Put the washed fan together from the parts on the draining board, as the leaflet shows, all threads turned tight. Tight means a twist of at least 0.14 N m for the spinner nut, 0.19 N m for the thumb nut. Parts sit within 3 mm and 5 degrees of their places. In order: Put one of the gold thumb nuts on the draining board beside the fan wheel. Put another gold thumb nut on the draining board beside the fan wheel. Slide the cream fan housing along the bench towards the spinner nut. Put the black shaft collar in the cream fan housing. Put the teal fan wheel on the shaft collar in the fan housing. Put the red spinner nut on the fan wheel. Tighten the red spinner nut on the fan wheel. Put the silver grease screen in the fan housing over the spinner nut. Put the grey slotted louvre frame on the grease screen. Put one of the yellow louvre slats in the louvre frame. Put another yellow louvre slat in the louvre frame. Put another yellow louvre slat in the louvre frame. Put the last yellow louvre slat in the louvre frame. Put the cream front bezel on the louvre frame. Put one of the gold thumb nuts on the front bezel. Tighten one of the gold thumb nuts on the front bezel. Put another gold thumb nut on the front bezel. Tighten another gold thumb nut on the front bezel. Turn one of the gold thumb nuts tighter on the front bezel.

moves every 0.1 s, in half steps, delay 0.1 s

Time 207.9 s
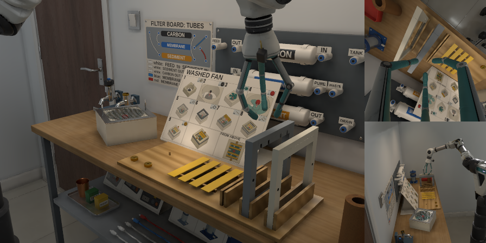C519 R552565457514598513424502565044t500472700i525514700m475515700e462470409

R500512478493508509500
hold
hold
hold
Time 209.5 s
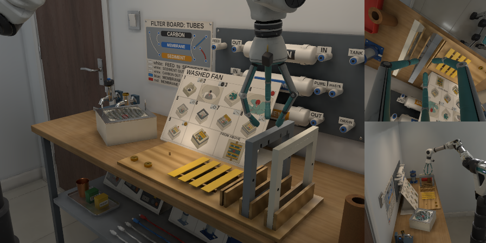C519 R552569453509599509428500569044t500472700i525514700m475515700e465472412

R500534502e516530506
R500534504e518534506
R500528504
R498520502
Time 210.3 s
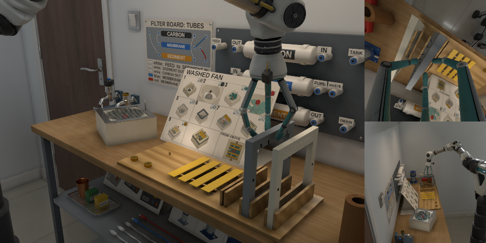C519 R553578453509599509427500569044t500472700i525514700m475515700e467476412

Rt500505500i496498500m505497500
Rt500505500i496497500
Rt500505500i496497500m505497500
Rt500505500i496497500m505497500
Rt500505500i496498500m505497500
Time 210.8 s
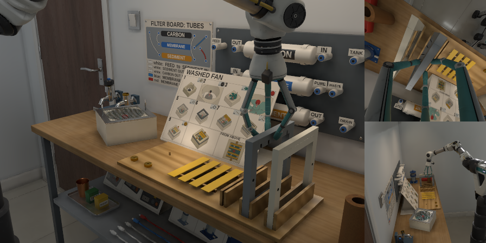C519 R553578453509599509427500569032t500478700i520511699m481511700e467476412

Rt500501500i495498500m505497500
Ri500500499m505496500
Rt500500499m506496499
Rt500508497i492495497m508494496
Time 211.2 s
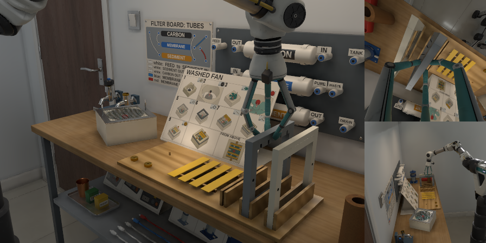C519 R553578453509599509427500569025t500479700i516510700m485509700e467476412

Rt500524492i473484490m525484488
Rt500537485i459476479m539475477
Rt500541481i462473476m539472474
Rt500541481i470473479m533471477
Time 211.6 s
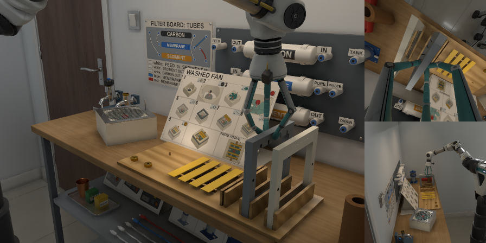C519 R553578453509599509427500569013t500481699i505508697m495508697e467476412

Rt500539482i471472479m532470477
Rt500538483i471471479m531469477
hold
Ri472470479m530468477
hold
R498494500i473470480m529468478
R498488500
R496474500i474470481m527468479
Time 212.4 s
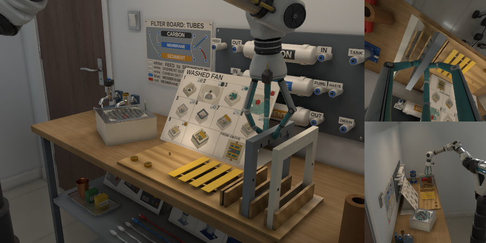C519 R553578453509599509427500569011t500481698i504507696m496507697e467476412

R496454500
R494432503498498498500i476470481m526468479
R489414505498496498500
R476410518495488493500t500540482i477469482m525467480
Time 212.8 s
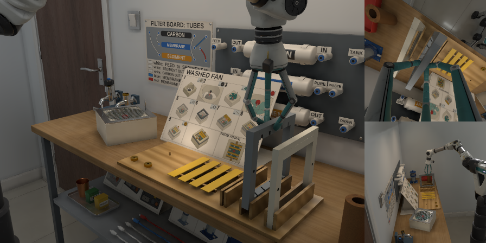C519 R553570453509599509427501568011t500480698i504507696m496506697e466474411

R459420532491476489500
R439436550488464481500t500541482i478469482m524467480
R424452563484454474500e460456482
R415464570485446470500i480470483m522467481
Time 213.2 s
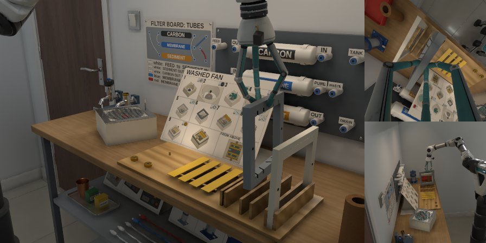C519 R547558459516599505418510557010t500479698i504505696m496505697e460465410

R412472574487442471500
R412476574489442469500
R414480574491442467500i481469484m520466482
R417482572493442467500
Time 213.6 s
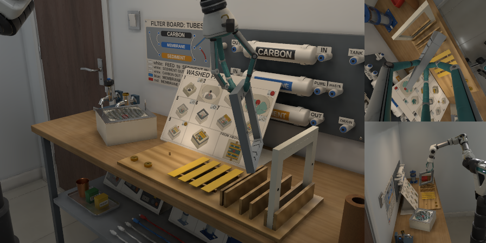C519 R534554471532595505408529527010t500479698i504505696m496505697e452457406

R419486571497442468500i482468484m520467483
R421488569501442468500
R421492569503442468500
R423496569505440468500
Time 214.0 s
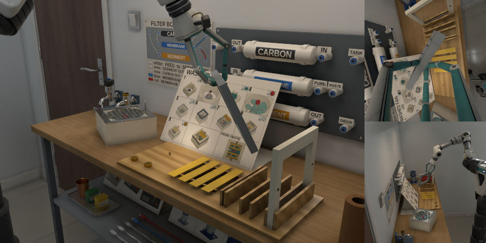C519 R522551483546587517412548495010t500478698i505505696m496505697e444453403

R423498567507440469500
R425500567511440469500
R423502565515440471500
R423504565517440471500
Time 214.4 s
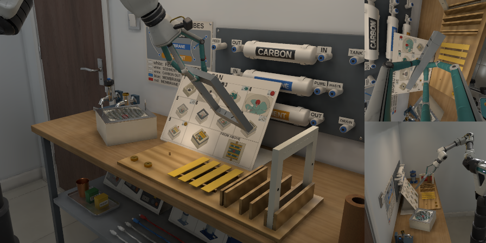C519 R510551496552577537429563469010t500478698i505505696m496505697e438455397

R421506565519440474500
R421508567521440474500
R421510569522442476500
R423514569526442478500
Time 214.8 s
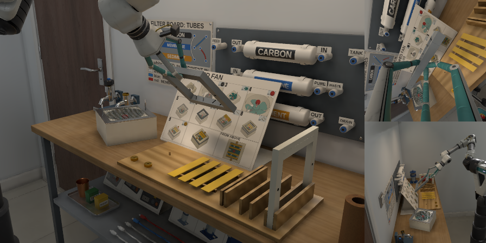C519 R498551507547566559450575457010t500478698i505505696m496505697e434460392

R423518571528442481500e557466554
R423526573530440483500e581488560
R422532579532440485500e597526554
R426538581531440489500t500543481i483469484e609556553
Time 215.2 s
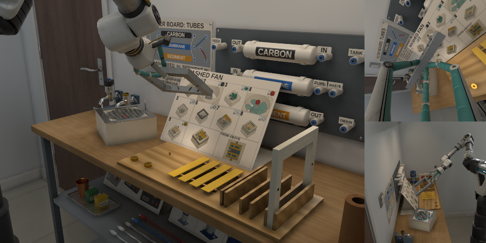C519 R485553520530550581475586456010t500478698i505505696m496505697e440458397

R427542585533442491500e619580562
R433550594535442493500e626600570
R436558600537442495500e628620587
R441566607536442497500e623638600
